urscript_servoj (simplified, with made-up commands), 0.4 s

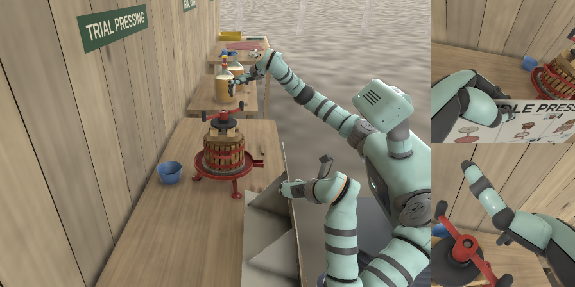R joints 115 71 -46 84 106 -127 112, 651 -302 415, 26 11 -96, 81 -57 15, 23, tips 101 29 35, 17 58 105, 4 70 105. L joints 62 46 9 134 118 -120 142, 476 125 292, -4 -87 -48, -96 -10 26, 0, tips 12 -32 104, 21 -41 105, 5 -43 106. Torso joints 98. Base. Camera 614 827 816, 10 -87 -48, -99 -10 -2
right: servoj([2.0052, 1.2422, -0.7954, 1.4721, 1.8455, -2.2176, 1.9589])
right: rq_move(183)
right: set_thumb([0.101, 0.029, 0.035])
right: set_index([0.017, 0.058, 0.105])
right: set_middle([0.004, 0.070, 0.105])
left: servoj([1.0814, 0.8083, 0.1586, 2.3393, 2.0525, -2.0901, 2.4840])
left: rq_move(255)
left: set_thumb([0.012, -0.032, 0.104])
left: set_index([0.021, -0.041, 0.105])
left: set_middle([0.005, -0.043, 0.106])
set_torso([0.098])
set_base([0.000, 0.000, 0.0000])

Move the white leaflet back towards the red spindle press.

left: servoj([1.0568, 0.7640, 0.1532, 2.3049, 2.0024, -2.0881, 2.4184])
left: rq_move(254)
left: set_thumb([0.017, -0.064, 0.086])
left: set_index([0.015, -0.026, 0.098])
left: set_middle([0.003, -0.026, 0.095])
set_base([0.000, 0.000, -0.0003])
